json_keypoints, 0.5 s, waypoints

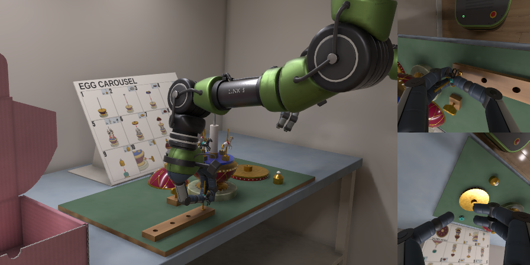R 486 -241 144, 28 20 -94, -58 82 0, 30, tips 0 -24 130, 12 23 131, -12 23 131. L 445 173 45, 0 -42 -91, 0 91 -42, 3, tips 0 -9 135, 12 -30 147, -12 -30 147. Base. Camera -168 923 422, 62 -75 -22, -77 -64 3
{"right": {"points": [452.8, -264.3, 256.3, 500.9, -261.1, 143.6, 471.9, -220.0, 143.6], "thumb": [0.0, -24.4, 129.8], "index": [11.5, 23.1, 131.0], "middle": [-11.5, 22.8, 130.9]}, "left": {"points": [444.7, 223.5, 154.1, 444.5, 183.3, 40.4, 444.5, 162.1, 50.3], "thumb": [0.0, -9.3, 135.2], "index": [11.5, -29.8, 147.1], "middle": [-11.5, -29.8, 146.8]}, "base": [0.0, 0.0, 0.000]}

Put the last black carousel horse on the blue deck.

{"right": {"points": [452.6, -264.2, 256.4, 500.7, -261.0, 143.7, 471.8, -220.0, 143.7], "thumb": [0.0, -24.9, 129.8], "index": [11.5, 23.5, 131.3], "middle": [-11.5, 22.9, 130.8]}, "left": {"points": [447.4, 222.9, 220.0, 449.3, 180.9, 107.2, 449.6, 162.8, 115.6], "thumb": [0.0, -9.1, 134.6], "index": [11.5, -26.0, 146.1], "middle": [-11.5, -26.0, 145.9]}, "base": [-0.1, 0.0, 0.000]}
